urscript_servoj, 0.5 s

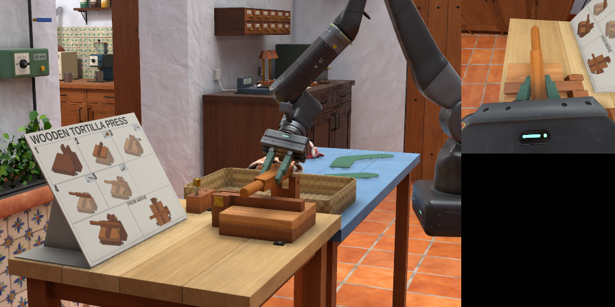R joints -3 40 97 74 45 49, 535 158 130, 31 70 -65, 95 -28 15, 28. Torso joints 472. Base. Camera 424 1796 468, 12 -98 -17, -99 -12 0
servoj([-0.0503, 0.6963, 1.6858, 1.2941, 0.7835, 0.8502])
rq_move(191)
set_torso([0.472])
set_base([0.000, 0.000, 0.0000])

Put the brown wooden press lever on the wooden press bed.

servoj([-0.0387, 0.7826, 1.6233, 1.2326, 0.8607, 0.9788])
rq_move(254)
set_base([0.000, 0.000, 0.0003])
